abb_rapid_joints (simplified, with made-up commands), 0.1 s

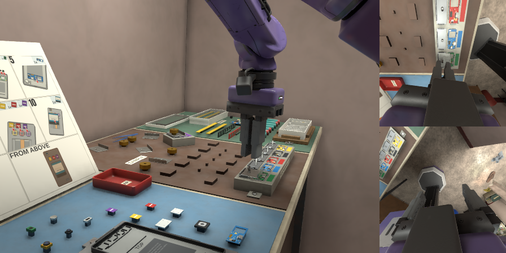R joints 151 68 69 122 1 -139 109, 337 -257 308, 0 0 -100, 0 -100 0, 94. L joints 132 41 46 124 -49 -75 21, 403 152 72, 0 0 -100, -92 -40 0, 10. Torso joints 688. Base. Camera -70 591 252, 83 -52 -21, -52 -85 3
T_ROB_R: MoveAbsJ [150.7,67.7,69.1,122.0,1.3,-138.9,109.4], v10, fine, tool0;
T_ROB_R: g_MoveTo 94.0;
T_ROB_L: MoveAbsJ [132.2,40.9,46.2,124.3,-49.1,-74.6,20.8], v10, fine, tool0;
T_ROB_L: g_MoveTo 10.5;
Set_torso [687.7];
Set_base [0.0,0.0,0.0];

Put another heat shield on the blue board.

T_ROB_R: MoveAbsJ [150.7,67.6,69.1,121.9,1.3,-138.9,109.4], v10, fine, tool0;
T_ROB_L: MoveAbsJ [125.0,44.1,50.7,113.0,-48.1,-81.8,-8.4], v500, fine, tool0;
T_ROB_L: g_MoveTo 13.4;
